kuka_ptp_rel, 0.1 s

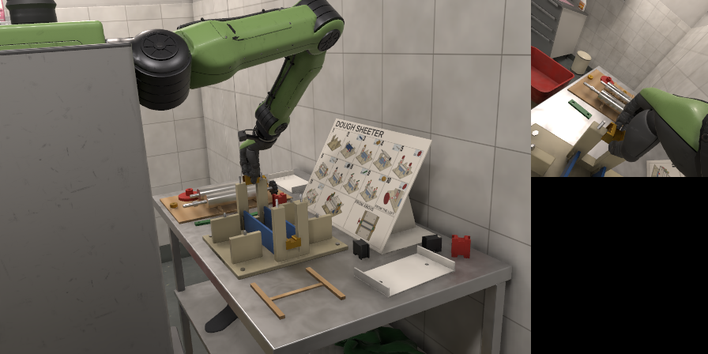R joints -44 109 103 -8 104, 488 -429 160, 13 1 -99, 99 11 13, 19, tips 16 30 124, 21 63 126, 4 64 125, -13 58 122. Torso joints 806. Base. Camera -742 -78 533, 91 -29 -28, -32 -94 -6

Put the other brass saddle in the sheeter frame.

PTP_REL {A1 0.15, A2 -0.02, A3 0.01, A4 0.03, A5 -0.02}
GRIP(4.0)
SET_torso({t1 -2.6})
